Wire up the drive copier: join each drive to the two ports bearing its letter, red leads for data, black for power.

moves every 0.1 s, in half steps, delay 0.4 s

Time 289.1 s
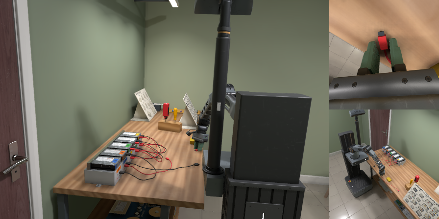C512 R563652645487598488434500575022e584548588

hold
hold
hold
hold
hold
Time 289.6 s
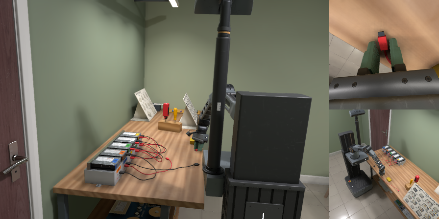C512 R563652645487598489434500575015e584548588

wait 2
R500490500
R502476502
R501450510
R500428520
R495408530504500502500
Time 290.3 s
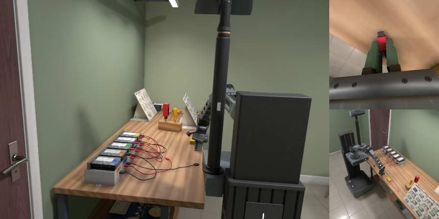C512 R563652645487598488434500575012e584547588

R488400535507500505500
R474398535511500507500
R460402534515500508500
R446406532517500510500
